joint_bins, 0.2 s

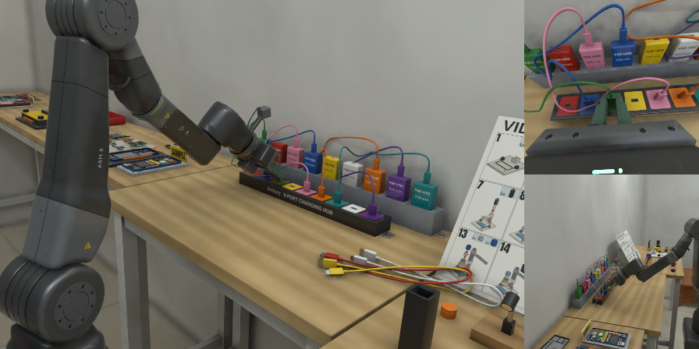R joints -16 22 104 -70 13 80, 634 95 57, 77 1 -64, 1 -100 0, 15. Torso joints 226. Base. Camera -130 -672 385, 65 70 -29, 74 -67 4

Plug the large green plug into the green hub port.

130 130 130 111 125 144 0 128 128 128 128
